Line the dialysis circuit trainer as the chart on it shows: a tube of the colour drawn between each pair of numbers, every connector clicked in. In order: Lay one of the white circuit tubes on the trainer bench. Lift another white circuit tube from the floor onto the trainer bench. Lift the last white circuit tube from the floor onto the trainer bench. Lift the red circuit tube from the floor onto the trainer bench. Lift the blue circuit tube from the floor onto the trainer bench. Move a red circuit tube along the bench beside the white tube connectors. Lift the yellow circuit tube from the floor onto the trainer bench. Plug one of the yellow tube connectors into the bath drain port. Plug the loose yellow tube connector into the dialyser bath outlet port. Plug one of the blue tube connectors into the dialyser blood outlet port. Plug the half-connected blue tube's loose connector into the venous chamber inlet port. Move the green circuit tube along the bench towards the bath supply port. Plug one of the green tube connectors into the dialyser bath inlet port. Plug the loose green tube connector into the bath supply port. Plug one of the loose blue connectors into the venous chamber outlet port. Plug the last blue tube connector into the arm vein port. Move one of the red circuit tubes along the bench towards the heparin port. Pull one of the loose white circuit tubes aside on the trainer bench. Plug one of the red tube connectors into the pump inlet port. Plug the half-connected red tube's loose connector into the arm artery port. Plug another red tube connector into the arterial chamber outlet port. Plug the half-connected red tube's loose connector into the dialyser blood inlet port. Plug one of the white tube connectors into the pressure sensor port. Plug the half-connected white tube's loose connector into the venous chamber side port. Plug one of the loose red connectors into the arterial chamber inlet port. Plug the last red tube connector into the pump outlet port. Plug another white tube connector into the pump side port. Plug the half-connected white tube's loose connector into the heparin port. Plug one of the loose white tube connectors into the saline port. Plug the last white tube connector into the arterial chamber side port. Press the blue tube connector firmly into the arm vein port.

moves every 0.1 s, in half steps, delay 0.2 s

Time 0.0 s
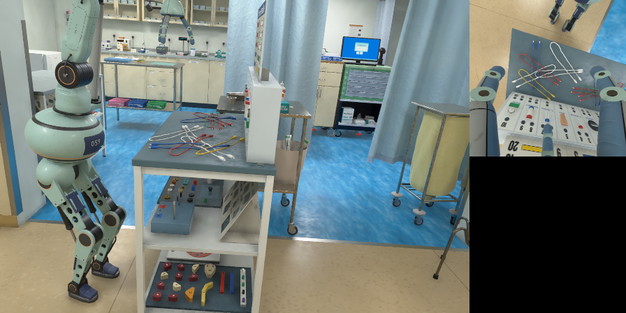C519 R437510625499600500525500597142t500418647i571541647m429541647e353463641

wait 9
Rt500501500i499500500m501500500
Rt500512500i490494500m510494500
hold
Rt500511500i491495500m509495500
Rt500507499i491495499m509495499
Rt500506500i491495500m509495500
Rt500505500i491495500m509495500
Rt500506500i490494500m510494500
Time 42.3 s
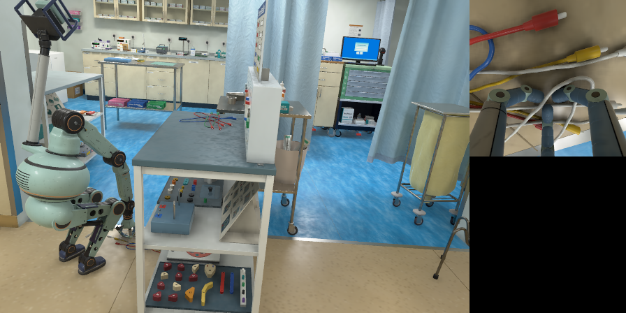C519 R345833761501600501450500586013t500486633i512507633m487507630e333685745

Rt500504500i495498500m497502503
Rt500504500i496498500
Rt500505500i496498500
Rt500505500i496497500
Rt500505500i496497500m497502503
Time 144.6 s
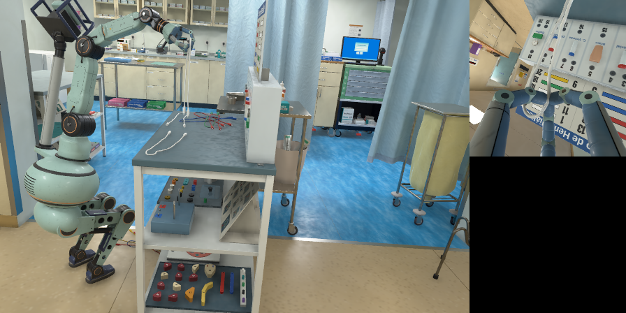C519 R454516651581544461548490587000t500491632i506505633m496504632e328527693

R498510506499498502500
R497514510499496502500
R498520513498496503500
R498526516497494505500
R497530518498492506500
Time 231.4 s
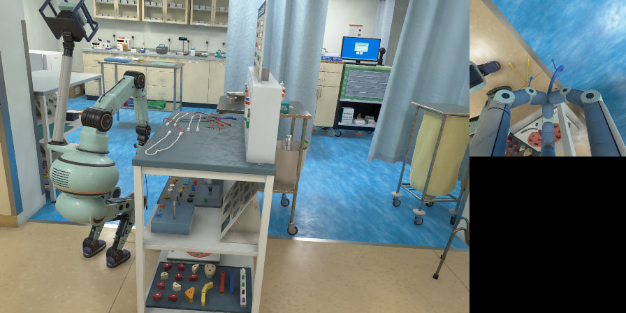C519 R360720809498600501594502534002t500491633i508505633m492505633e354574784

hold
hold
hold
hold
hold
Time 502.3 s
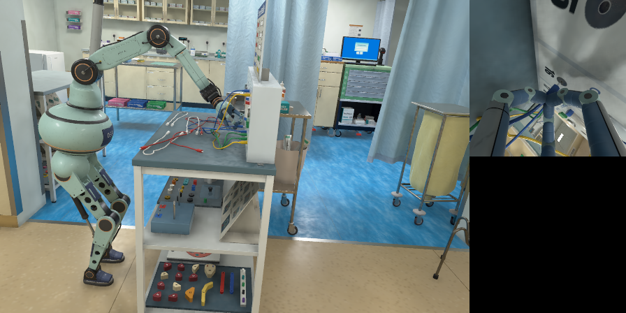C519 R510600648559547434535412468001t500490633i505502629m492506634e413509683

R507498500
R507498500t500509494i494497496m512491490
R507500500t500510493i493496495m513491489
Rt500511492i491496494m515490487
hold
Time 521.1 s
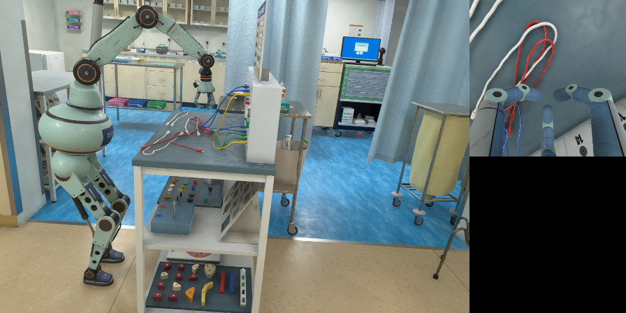C519 R467601721501600501595498531021t500482633i516509632m484510633e398491696

R498518503
R499506502500500500500
hold
R500500500
hold
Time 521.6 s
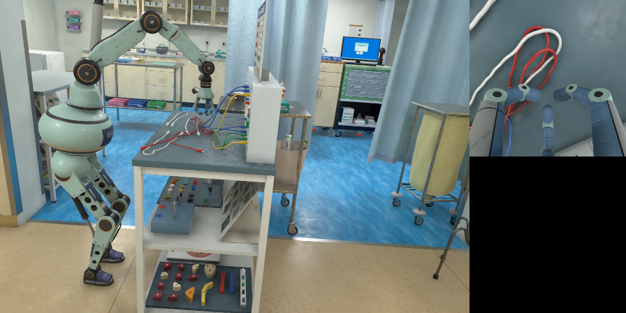C519 R466606723500600500594500534021t500482633i516509632m484510633e399493698

R498506496
R496514495500502500500
R498524496500504500500
R498530496500506500500
R498532496500506500500
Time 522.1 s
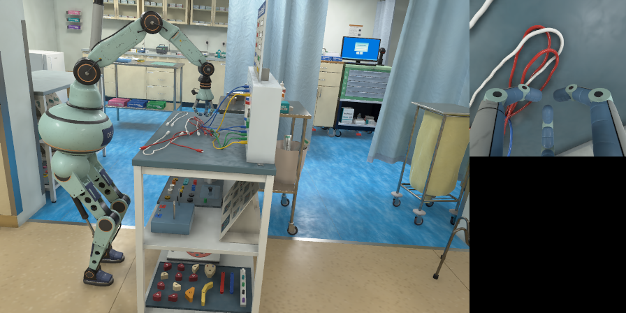C519 R465609722500600500595500533021t500482633i516509632m484510633e400494698

R498530499500506500500
R500526500500506500500
R500520500
R500516500500502500500
R500512500
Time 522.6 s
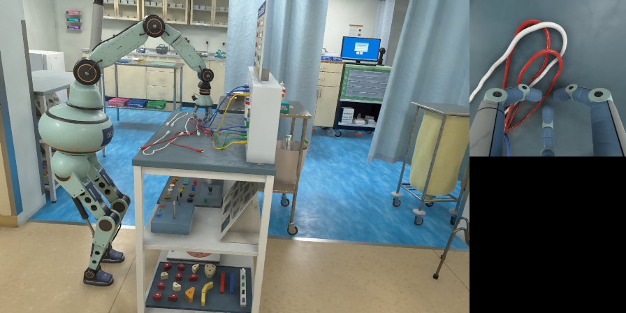C519 R465617722500600500596500528021t500482633i516509632m484510633e403498698

hold
hold
hold
R500506500t500501501i498499500m502499500
R500508500t500504501i496498500m504497500
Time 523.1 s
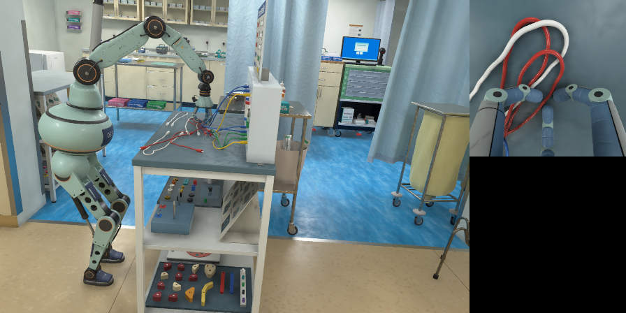C519 R465618722499600500596501528021t500482632i516509632m484510633e403498698

Rm504497500
Rt500503501i496498500m504498500
Rt500504501i496498501m504498501
Rm504498501
Rt500504500i496498500m504498500
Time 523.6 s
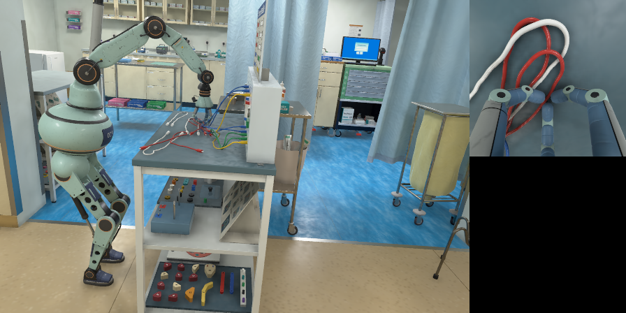C519 R465618722499600500596501528010t500487632i511507632m489507632e403498698

Rt500504500i496497500m504498500
Rt500505500i496497500m505497500
Rt500499500i496497500
R500502500t500502499i498499499m502499499
R500496500t500505497i494497496m506497496
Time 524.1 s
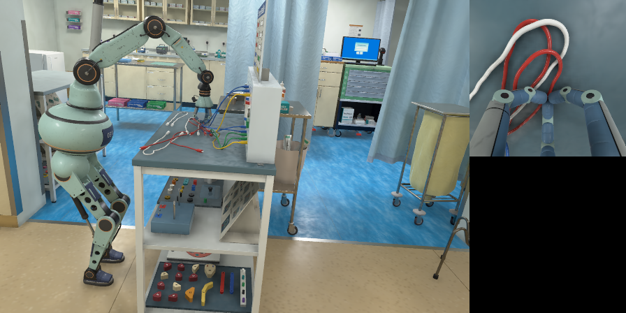C519 R465618722500600500596500527004t500490634i509505634m491505634e403498698

R500486500t500508495i492495493m508496493
R500480500t500508495i491494493m509495493
R500486500
Ri491494493
hold
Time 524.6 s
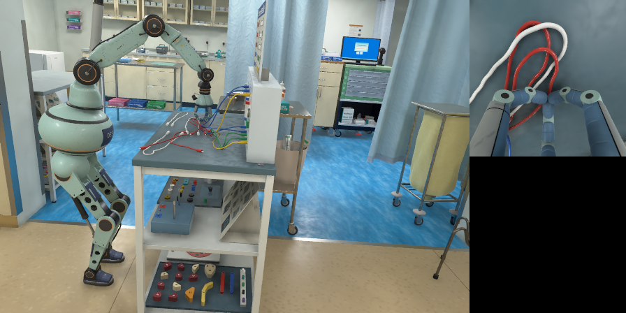C519 R465615722500600500596500528002t500490633i508505633m494505633e402496698

hold
R499496504
R497490510
R498484516
R498478523
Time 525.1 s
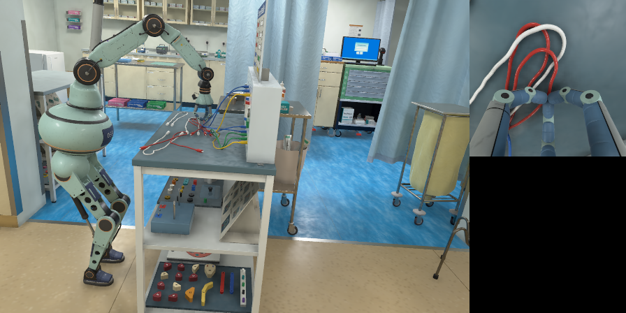C519 R465614723500600500596500527002t500490633i508505633m494505633e402496698

R498472530502500497500
R496468537502500494500
R495464541503500492500
R496462547504500491500
R500462549504500491500
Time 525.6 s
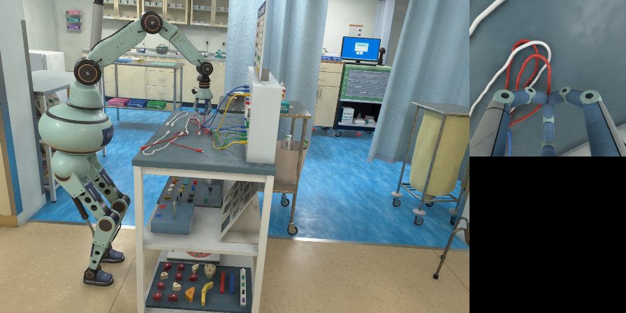C519 R464606731504600501596496527002t500490633i508505633m494505633e397492701

R499462550506500492500
R499460550506500492500
R500458549506500492500
R501456547506500492500
R502456543507500490500
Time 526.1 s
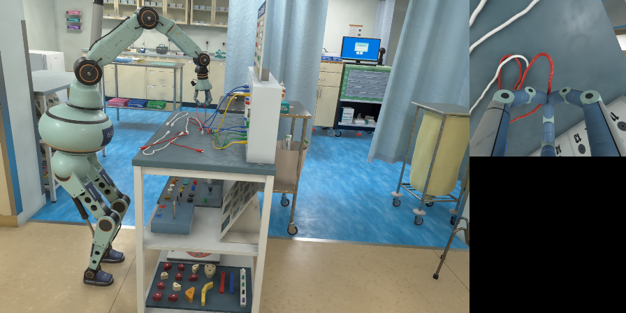C519 R464595745512599506595487527002t500490633i508505633m494505633e392488704

R501454540507500490500
R502450538508500489500
R503454534507500490500
R505456528507500490500
R502464521506500492500
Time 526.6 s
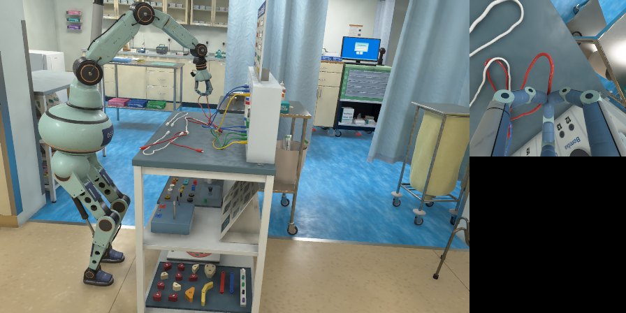C519 R465583755521597512594477526002t500490633i508505633m494505633e386483705

R502470518505500493500
R502478514503500495500
R500486510
R499494504
hold
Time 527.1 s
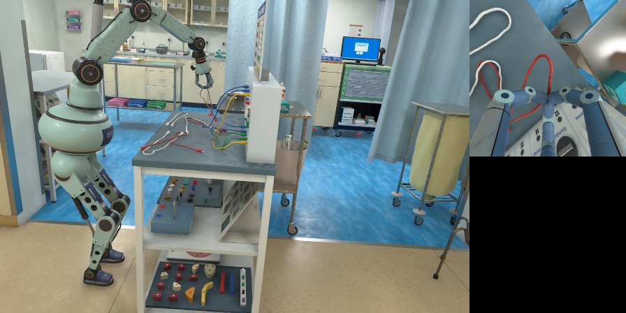C519 R465575760526595515592471525002t500490633i508505633m494505633e383481705

hold
R500500500
hold
hold
hold
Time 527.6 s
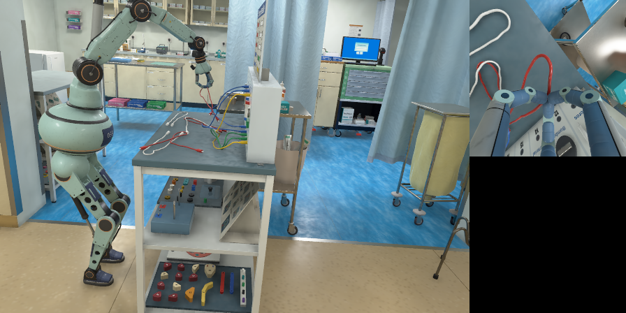C519 R465575760526595516592471525002t500490633i508505633m494505633e383481705

R500492497
R500482493
R502470487498498499500
R504460481
R505450472497498498500
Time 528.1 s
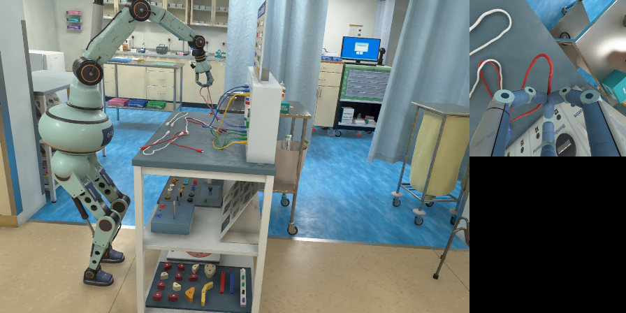C519 R465572758526595515592471525002t500490633i508505633m494505633e382479703

R505444465496496499500
R505442462496494499500
R507444459496496499500
R510446455496496499500
R509446453494496498500
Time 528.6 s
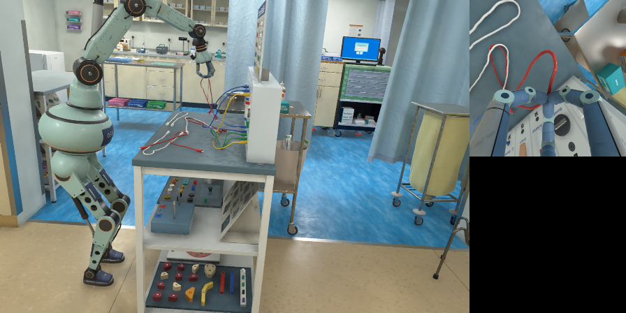C519 R467557749527595513591470530002t500490633i508505633m494505633e378475698

R509452453494496498500
R510456455496496499500
R509464460
R507470466498498499500
R504480473
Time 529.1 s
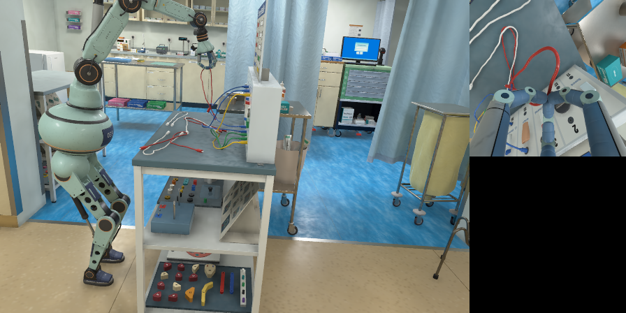C519 R470545737527595511589470534002t500490633i508505633m494505633e375472692

R504488483
R503494492497500500500
hold
R500500500
hold
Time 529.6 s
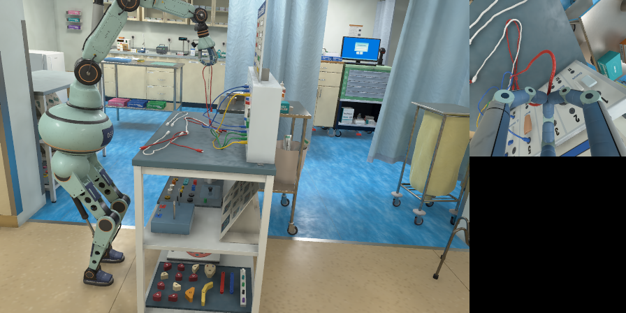C519 R471541733528596510589471535002t500490633i508505633m494505633e374471691

hold
hold
hold
hold
hold
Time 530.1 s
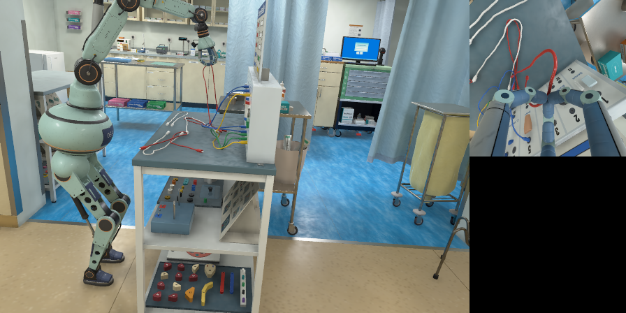C519 R471541733528596510589471535002t500490633i508505633m494505633e374471691

hold
hold
hold
hold
hold
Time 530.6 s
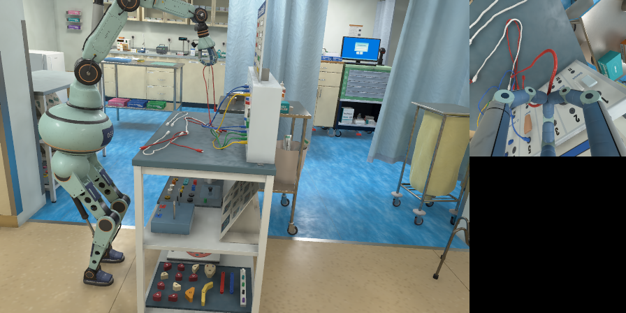C519 R471541733528596510589471535002t500490633i508505633m494505633e374471691

hold
R500492500501496498500
R502480501502494494500
R503468502500492490500
R503458502499490487500
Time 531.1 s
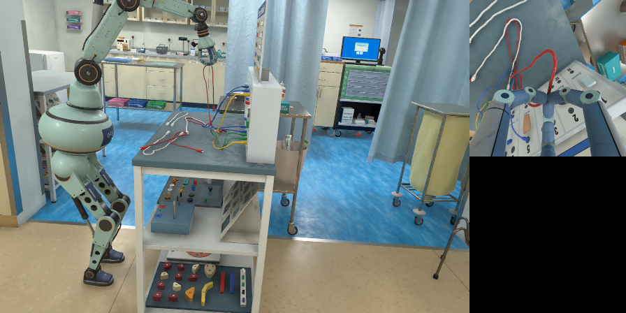C519 R471540733529595511588469537002t500490633i508505633m494505633e373470690

R505446503500486483500
R507438505499482480500
R509430509499478477500
R514430515497476476500
R520438524493472475500
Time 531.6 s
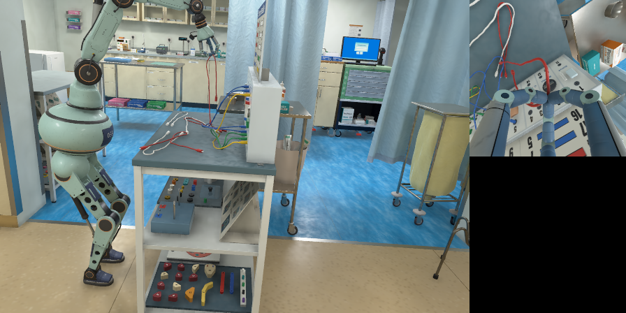C519 R473525734542589516575455549002t500490633i507505633m494505633e367467688

R527452531490468476500
R532468538487468476500
R537480541486466478500
R540490548485466480500
R540500551484466481500
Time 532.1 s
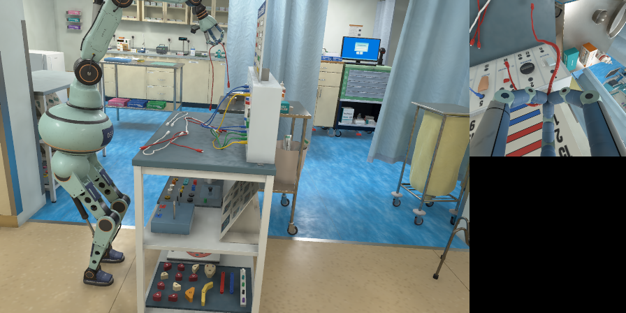C519 R481513743555580523546448572002t500490633i507505633m494505633e369468690

R540512551484466481500
R539524549483468483500
R529540545484470484500t500508495
R521556539485474487500
R509572526489482492500
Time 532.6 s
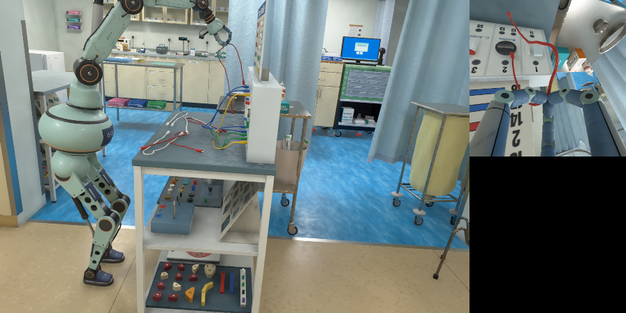C519 R491517757559575528513456589002t500490633i507505633m494505633e378474697

R497580515492490497500i491494493
R484582508496494502500m508494494
R475582507495496507500
R468576507494498513500
R460570508491498520500
